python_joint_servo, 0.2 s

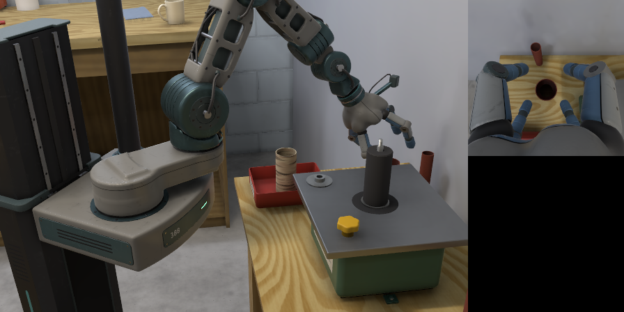R joints -61 7 21 122 12 3 152, 475 485 160, 50 32 -81, -10 -90 -42, 93, tips 0 -56 158, 56 0 158, 0 57 158, -56 0 158. Torso joints 570. Base. Camera 675 -702 712, -42 79 -44, 89 45 -4
arm.servo_j([-1.067, 0.125, 0.358, 2.126, 0.213, 0.057, 2.649])
arm.gripper.move(0.093)
arm.move_thumb(0.000, -0.056, 0.158)
arm.move_index(0.056, 0.000, 0.158)
arm.move_middle(0.000, 0.057, 0.158)
arm.move_ring(-0.056, 0.000, 0.158)
torso.move(0.570)
base.move(0.000, 0.000, 0.000)

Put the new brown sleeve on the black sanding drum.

arm.servo_j([-1.068, 0.125, 0.433, 2.131, 0.213, -0.023, 2.665])
arm.gripper.move(0.086)
arm.move_thumb(0.000, -0.051, 0.158)
arm.move_index(0.051, 0.000, 0.158)
arm.move_middle(0.000, 0.052, 0.158)
arm.move_ring(-0.051, 0.000, 0.158)
